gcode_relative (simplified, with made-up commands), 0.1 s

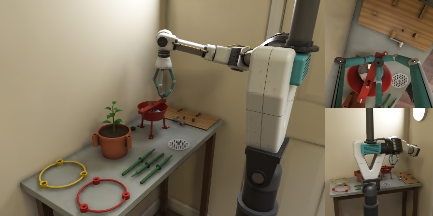R 620 -421 989, 0 0 -100, -99 16 0, 21, tips 0 -17 198, 13 8 198, -15 9 198. Base. Camera -114 751 1488, 49 -78 -38, -84 -54 2

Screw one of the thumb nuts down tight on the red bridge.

G91 G1 X0.0 Y0.3 Z-2.1 A0.0 B0.0 C0.0 S5.6
